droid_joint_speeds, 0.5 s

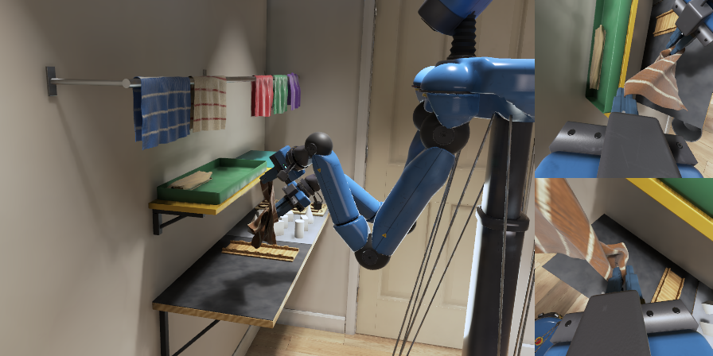R joints -19 5 124 1 -79 -30, 564 -51 1001, 72 25 -64, 58 -72 37, 11. L joints -7 19 138 18 -100 -84, 557 89 1155, 75 -39 -53, -57 2 -82, 2. Torso joints 667. Base. Camera 213 1439 1468, 24 -95 -22, -97 -25 2

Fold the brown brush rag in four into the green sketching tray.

[0.00, 0.00, 0.01, 0.01, 0.01, 0.00, 1.00, 0.00, 0.00, 0.00, 0.00, 0.00, 0.00, 1.00, 0.000, 0.000, 0.000, 0.000]
